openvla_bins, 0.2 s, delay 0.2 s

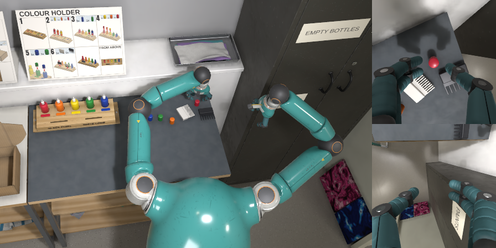R 300 -33 1637, -16 32 93, -16 -94 30, 53, tips 0 -36 145, 12 34 147, -12 34 147. L 58 -126 1859, -4 33 94, 96 26 -5, 39, tips 0 29 146, 12 -28 146, -12 -27 147. Base. Camera 1526, 11 -55 -83

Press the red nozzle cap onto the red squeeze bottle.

128 128 128 128 128 128 108 128 128 128 128 128 128 128 128 128 128 130 131 128 128 128 70 128 126 128 128 128 128 128 130 127 128 128 128
